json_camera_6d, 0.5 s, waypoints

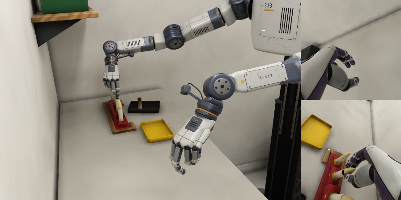R -166 -35 1413, 5 93 38, 7 37 -93, 11, tips 15 33 124, 23 60 125, 7 60 125, -10 43 56, -22 41 51. L 98 173 775, 5 93 37, 77 -28 57, 32, tips 15 -23 125, 24 -70 125, 6 -71 126, -10 -40 66, -22 -39 60. Base. Camera 648, -5 -92 -38
{"right": {"position": [-0.166, -0.035, 1.413], "rotation": [0.996, -0.073, 0.044, 0.068, 0.372, -0.926], "gripper": 0.011, "thumb": [0.015, 0.033, 0.124], "index": [0.023, 0.060, 0.125], "middle": [0.007, 0.060, 0.125], "ring": [-0.010, 0.043, 0.056], "little": [-0.022, 0.041, 0.051]}, "left": {"position": [0.098, 0.173, 0.775], "rotation": [-0.635, -0.257, 0.728, 0.770, -0.277, 0.574], "gripper": 0.032, "thumb": [0.015, -0.023, 0.125], "index": [0.024, -0.070, 0.125], "middle": [0.006, -0.071, 0.126], "ring": [-0.010, -0.040, 0.066], "little": [-0.022, -0.039, 0.060]}, "base": [0.000, 0.000, 0.000]}

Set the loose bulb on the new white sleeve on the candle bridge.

{"right": {"position": [-0.167, -0.027, 1.417], "rotation": [0.997, -0.070, 0.044, 0.067, 0.375, -0.925], "gripper": 0.000, "thumb": [0.015, 0.044, 0.121], "index": [0.022, 0.054, 0.123], "middle": [0.006, 0.054, 0.123], "ring": [-0.010, 0.043, 0.056], "little": [-0.021, 0.041, 0.052]}, "left": {"position": [0.098, 0.173, 0.775], "rotation": [-0.635, -0.257, 0.728, 0.770, -0.277, 0.574], "gripper": 0.032, "thumb": [0.015, -0.023, 0.124], "index": [0.023, -0.071, 0.125], "middle": [0.006, -0.072, 0.125], "ring": [-0.010, -0.040, 0.066], "little": [-0.021, -0.039, 0.059]}, "base": [0.000, 0.000, 0.000]}
